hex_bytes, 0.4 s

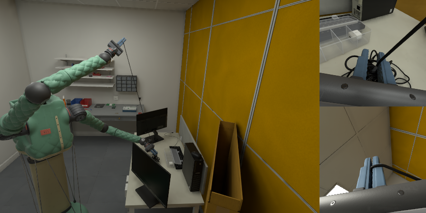R -272 -29 1417, 59 -66 48, 72 69 7, 3. L 6 1132 1665, 73 34 -59, -64 4 -77, 18. Camera 1236, 1 33 94, 100 -4 0

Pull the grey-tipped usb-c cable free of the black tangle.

800800800800800800FFF7EF7FB7FE80C805A1CD7A
